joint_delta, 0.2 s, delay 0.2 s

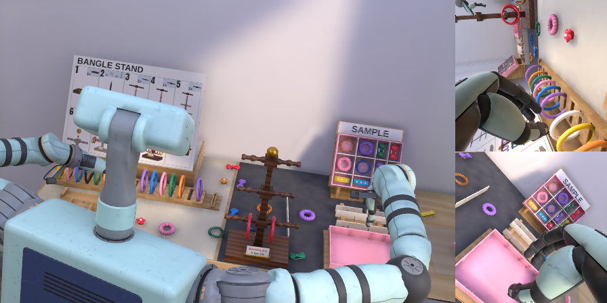R joints 75 74 -52 78 103 -68 24, 653 -358 934, 0 0 -100, 96 28 0, 38, tips 12 14 104, 18 65 106, 3 65 105. L joints 36 85 -40 95 -46 24 55, 584 376 841, 73 5 -68, -17 98 -11, 13, tips 12 -27 105, 17 -52 105, 4 -52 105. Torso joints 172. Base. Camera -542 -430 1801, 79 31 -53, 41 -91 9

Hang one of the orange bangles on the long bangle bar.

R500501500501500500501501t500500500i500500500m500500500 L520448498377490582432499t500500500 B500500500
